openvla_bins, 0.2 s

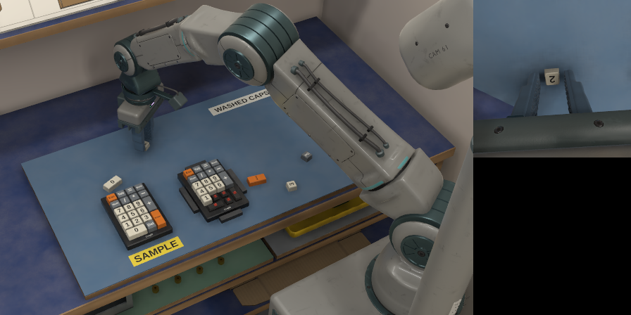R -192 -37 1515, -4 69 72, -38 65 -65, 28. Camera 1104, 3 -70 -72

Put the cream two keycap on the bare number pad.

128 131 131 128 128 128 65
